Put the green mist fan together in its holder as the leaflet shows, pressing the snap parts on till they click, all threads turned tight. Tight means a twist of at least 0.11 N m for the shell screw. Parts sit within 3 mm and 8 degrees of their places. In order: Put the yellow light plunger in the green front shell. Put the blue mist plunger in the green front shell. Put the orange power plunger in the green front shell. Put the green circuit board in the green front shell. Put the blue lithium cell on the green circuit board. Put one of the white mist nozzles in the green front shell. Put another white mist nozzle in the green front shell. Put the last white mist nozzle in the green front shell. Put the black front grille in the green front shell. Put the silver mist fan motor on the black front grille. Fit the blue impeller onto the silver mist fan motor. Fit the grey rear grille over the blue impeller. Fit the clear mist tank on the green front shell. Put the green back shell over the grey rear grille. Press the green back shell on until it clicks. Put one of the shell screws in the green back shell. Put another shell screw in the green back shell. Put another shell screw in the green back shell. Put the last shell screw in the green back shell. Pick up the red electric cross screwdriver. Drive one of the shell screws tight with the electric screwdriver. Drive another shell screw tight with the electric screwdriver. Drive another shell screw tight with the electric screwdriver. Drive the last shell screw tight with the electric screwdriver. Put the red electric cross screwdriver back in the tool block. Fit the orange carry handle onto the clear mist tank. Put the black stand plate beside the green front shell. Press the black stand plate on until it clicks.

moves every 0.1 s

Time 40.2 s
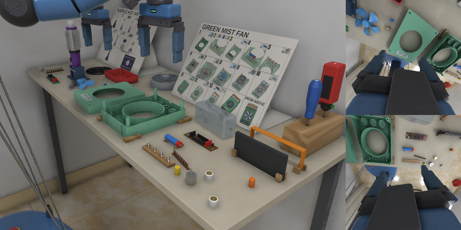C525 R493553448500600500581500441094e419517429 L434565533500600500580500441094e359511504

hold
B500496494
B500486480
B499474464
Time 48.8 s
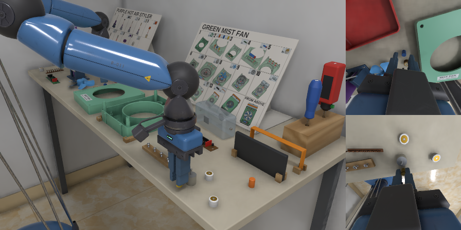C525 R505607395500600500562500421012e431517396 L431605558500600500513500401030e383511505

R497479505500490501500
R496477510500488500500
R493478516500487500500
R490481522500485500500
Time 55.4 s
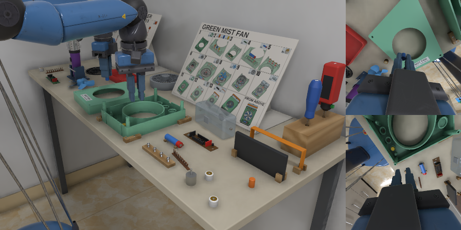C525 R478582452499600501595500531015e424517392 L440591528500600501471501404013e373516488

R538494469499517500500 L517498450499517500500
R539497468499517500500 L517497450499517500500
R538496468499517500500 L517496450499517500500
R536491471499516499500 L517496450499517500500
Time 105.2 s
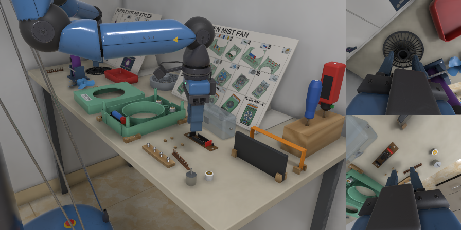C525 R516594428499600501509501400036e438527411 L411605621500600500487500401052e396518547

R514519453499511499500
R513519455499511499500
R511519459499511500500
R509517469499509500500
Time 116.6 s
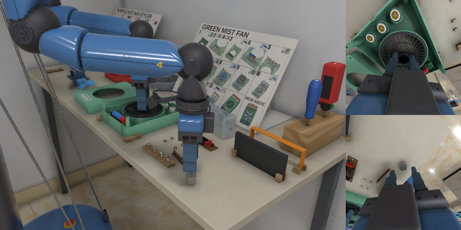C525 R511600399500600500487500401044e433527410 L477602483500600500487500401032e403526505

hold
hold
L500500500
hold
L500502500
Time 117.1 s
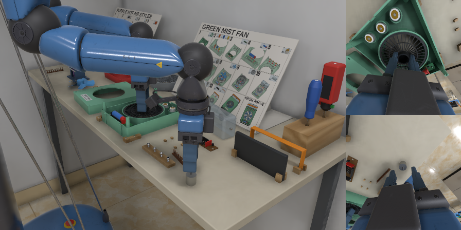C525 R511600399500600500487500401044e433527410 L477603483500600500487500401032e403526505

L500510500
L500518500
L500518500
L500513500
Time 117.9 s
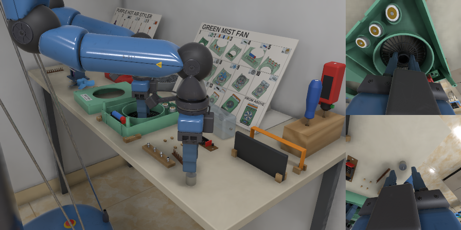C525 R511601399500600500487500401044e433527410 L477610483499600500487500401032e405525504

R502516501
R502519501
R500518500
R500512500
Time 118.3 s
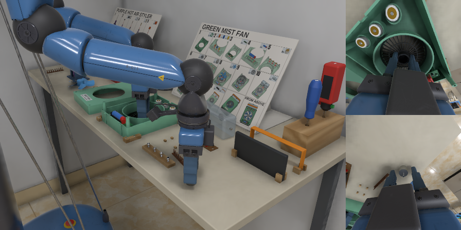C525 R511609399499600500487500401044e436527409 L477610483499600500487500401032e405525504

R500506500
hold
hold
hold
R500500500499500500470 L499502500500500499512
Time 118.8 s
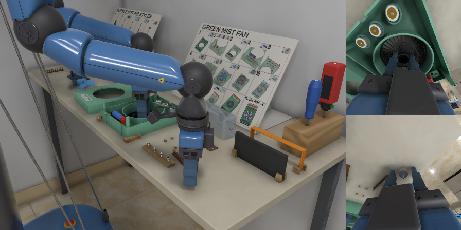C525 R511610399500600500487500401044e436527409 L477610483500600500487500401032e405525504

hold
hold
hold
hold
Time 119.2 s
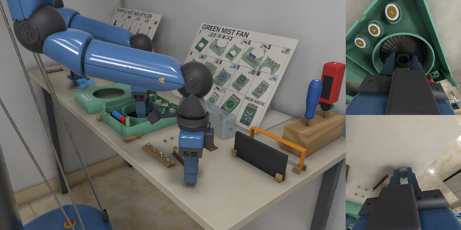C525 R512610399500600500487500401023e436527409 L477611483500600500487500401044e405526504

R500499500 L500499500
R500497500 L500494500
R500493500 L500486500
R499488503500498500500 L500481500
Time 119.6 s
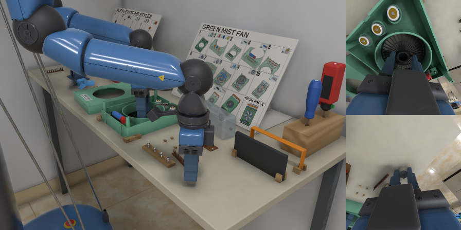C525 R512607399500600500487500401023e436527409 L477607483501600500487500401044e403526504

R497483508500494500500 L500478500
R493481516500491500500 L497479504
R488482526500489500500 L493481510
R485485535501487500500 L487483519500499501500
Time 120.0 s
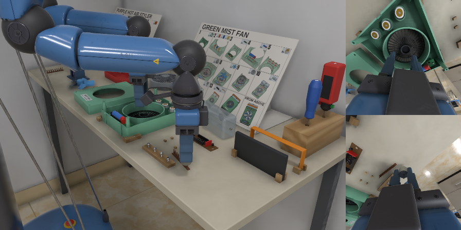C525 R508600408500600499502499400023e430527410 L475598486500600500487500401044e399526506

R483488541501486500500 L479483530500498501500
R482491545500485500500 L474483537500497500506
R481494546500484500500 L472484540500497500500
R481495546501484500500 L471486542501497500500
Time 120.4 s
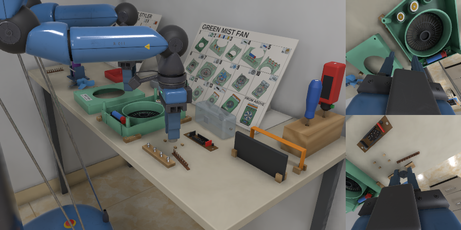C525 R500596428501600499525499403023e423527408 L464590502500600499491499400050e386527509

R481496546501485501500 L470489543501497500500
R481497546501485501500 L471492543501497500500
R482496546501484500500 L473493540
R482496546501484500500 L477496533
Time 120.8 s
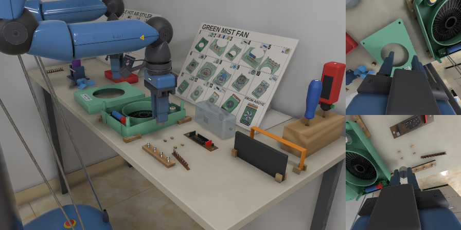C525 R491594448501600499548499412023e424527405 L451587520501600499494499400050e373526506

R482497546501484501500 L483502524
R482499546501484501500 L491505514
R482501547501485501500 L497503505
R482504545500485501500
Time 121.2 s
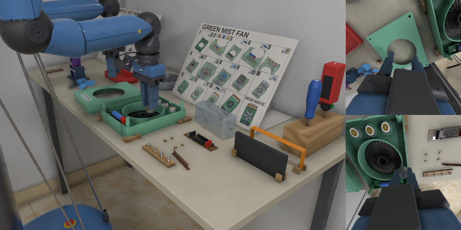C525 R483594468500600499567499426023e430527408 L448588525500600500494500400050e371525504

R483506543500485500500 L500500500
R486508536501488500500
R490509525501491501500
R495510514501494501500
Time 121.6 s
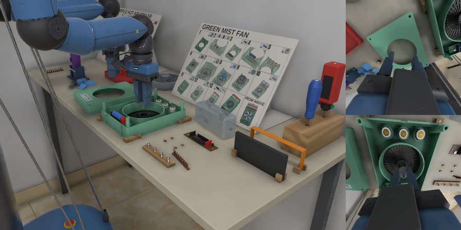C525 R477598482500600499579500439023e435527415 L448588525500600500494500400050e371525504

R498511506
R500508501
hold
R500500500
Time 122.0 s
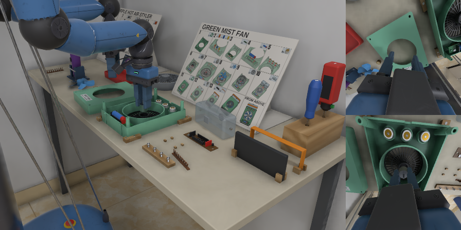C525 R477601483500600500580500439023e435527416 L448588525500600500494500400050e371525504

hold
hold
R500503499
R500506499
R500506500
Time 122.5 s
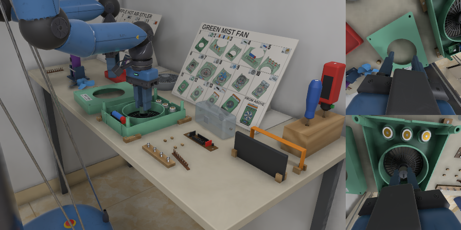C525 R477603482500600500580500439023e435527416 L448588525500600500494500400050e371525504

R500506500
R500507500
R500509500
R500509500
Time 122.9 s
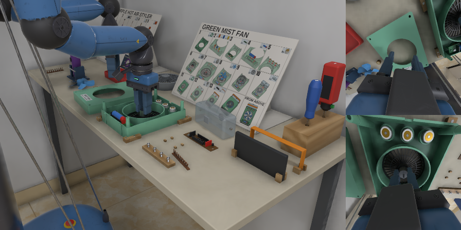C525 R477606483500600500580500439023e436527417 L448588525500600500494500400050e371525504

R500508500
R500505500
hold
hold
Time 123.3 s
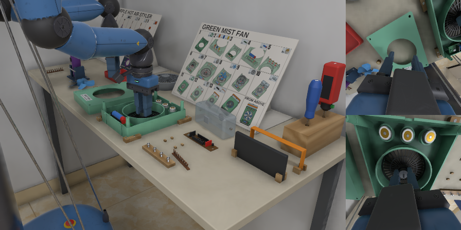C525 R477608483500600500580500439023e436527418 L448588525500600500494500400050e371525504

R499502499499501500510
R499502499499501500509
R499502499500500500500
hold
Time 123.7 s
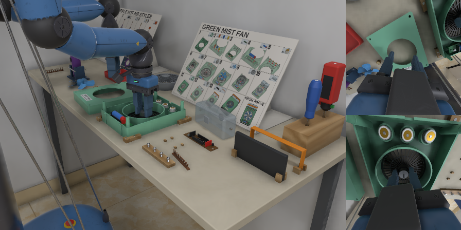C525 R477608483500600500579500439032e436527418 L448588525500600500494500400050e371525504

hold
hold
R500496500
R500488500
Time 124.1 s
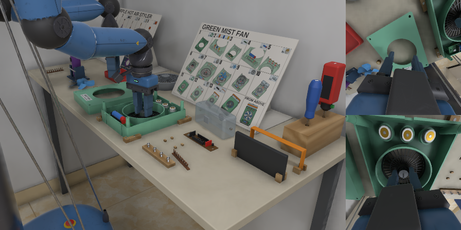C525 R477607483500600500579500439032e436527418 L448588525500600500494500400050e371525504

R500482500
R500480500
R501481497
R504484491
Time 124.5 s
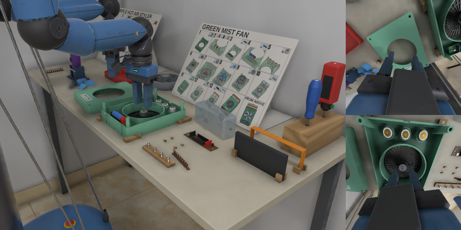C525 R478598481500600500579500439032e435527416 L448588525500600500494500400050e371525504

R509487481
R514490468
R517492460500500500540
R519496455500500500540
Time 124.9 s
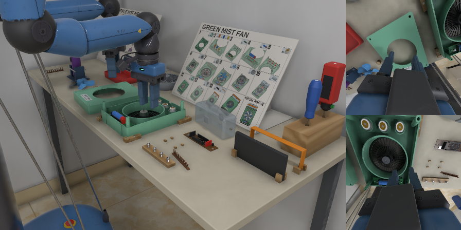C525 R484594467500600500579500439032e431527409 L448588525500600500494500400050e371525504

R519499454499500500540
R518501457499500500540
R515504467499500499529
R509508478
